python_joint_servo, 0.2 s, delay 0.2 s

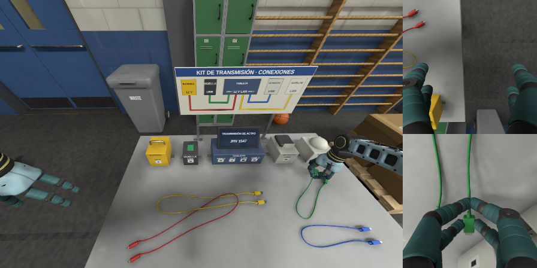R joints 90 67 -125 60 109 -60 -57, 460 -561 45, 0 0 -100, 70 71 0, 0, tips 19 -4 129, 19 5 130, -19 12 131, -19 -15 131. L joints 91 113 -80 131 96 -98 -71, 286 427 255, 0 0 -100, 0 100 0, 112, tips 19 66 131, 19 -66 131, -19 -66 131, -19 66 131. Torso joints 737. Base. Camera 135 -2 641, 71 -1 -70, -1 -100 0
right.servo_j([1.571, 1.162, -2.180, 1.048, 1.900, -1.049, -0.992])
right.gripper.move(0.000)
right.move_thumb(0.019, -0.004, 0.129)
right.move_index(0.019, 0.005, 0.130)
right.move_middle(-0.019, 0.012, 0.131)
right.move_ring(-0.019, -0.015, 0.131)
left.servo_j([1.590, 1.967, -1.404, 2.295, 1.683, -1.711, -1.239])
left.gripper.move(0.112)
left.move_thumb(0.019, 0.066, 0.131)
left.move_index(0.019, -0.066, 0.131)
left.move_middle(-0.019, -0.066, 0.131)
left.move_ring(-0.019, 0.066, 0.131)
torso.move(0.737)
base.move(0.000, 0.000, 0.000)

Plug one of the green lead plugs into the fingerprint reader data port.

right.servo_j([1.711, 1.254, -2.172, 1.350, 1.722, -1.125, -0.810])
right.move_thumb(0.019, 0.023, 0.110)
right.move_index(0.019, -0.035, 0.094)
right.move_middle(-0.019, -0.032, 0.096)
right.move_ring(-0.019, 0.030, 0.097)
left.servo_j([1.590, 1.964, -1.404, 2.294, 1.683, -1.711, -1.237])
